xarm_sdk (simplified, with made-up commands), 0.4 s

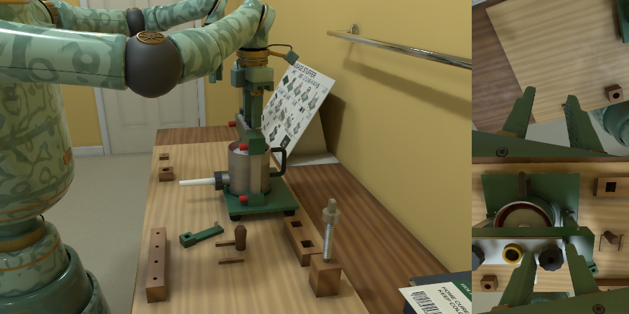R 568 -47 237, 0 0 -100, 22 -98 0, 35. L 524 298 265, 0 0 -100, -52 -85 0, 36. Base. Camera 412 -822 485, 14 91 -39, 99 -15 -1
right.set_servo_cartesian([568.2, -46.6, 237.5, -179.8, -0.1, 12.5])
right.set_gripper_position(270)
left.set_servo_cartesian([523.8, 298.2, 265.3, 180.0, -0.1, -31.3])
left.set_gripper_position(277)
base.move(0.0, 0.0, 0.0)

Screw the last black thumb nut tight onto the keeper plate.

right.set_servo_cartesian([568.1, -47.8, 237.0, -180.1, -0.1, 12.5])
right.set_gripper_position(147)
left.set_servo_cartesian([523.9, 298.2, 265.1, 180.0, -0.1, -31.3])
base.move(-0.1, 0.0, 0.0)
